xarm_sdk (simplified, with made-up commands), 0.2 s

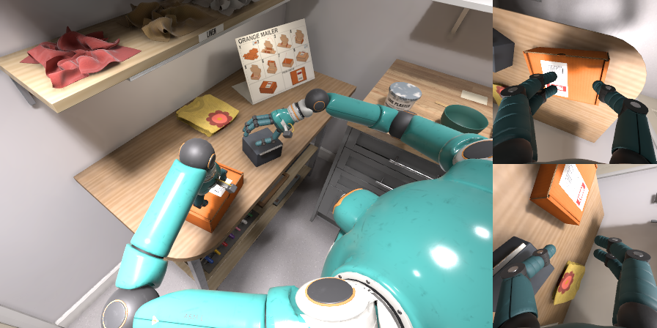R 568 -30 966, 40 71 -58, 26 51 82, 58, tips 0 -38 146, 12 37 147, -12 37 147. L 463 200 959, 22 -18 -96, -40 88 -26, 53, tips 0 36 145, 12 -34 147, -12 -35 147. Base. Camera 61 383 1582, 52 -40 -76, -59 -81 2
right.set_servo_cartesian([567.8, -29.7, 966.1, 125.3, 1.1, 151.4])
right.set_gripper_position(391)
right.move_thumb(0.0, -38.1, 145.5)
right.move_index(11.5, 37.0, 146.9)
right.move_middle(-11.5, 37.0, 146.7)
left.set_servo_cartesian([463.5, 200.0, 959.3, -164.8, 6.9, -153.7])
left.set_gripper_position(360)
left.move_thumb(0.0, 36.0, 145.5)
left.move_index(11.5, -34.5, 146.6)
left.move_middle(-11.5, -34.8, 146.7)
base.move(0.0, 0.0, 0.0)

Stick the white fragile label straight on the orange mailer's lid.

right.set_servo_cartesian([572.5, -39.8, 974.1, 125.4, 1.1, 151.4])
right.set_gripper_position(521)
right.move_thumb(0.0, -49.1, 145.5)
right.move_index(11.5, 48.0, 146.9)
right.move_middle(-11.5, 48.0, 146.7)
left.set_servo_cartesian([445.2, 218.9, 981.5, -161.0, 6.5, -153.8])
left.set_gripper_position(510)
left.move_thumb(0.0, 49.0, 145.5)
left.move_index(11.5, -47.4, 146.6)
left.move_middle(-11.5, -47.8, 146.7)
base.move(0.1, -0.1, 0.0)
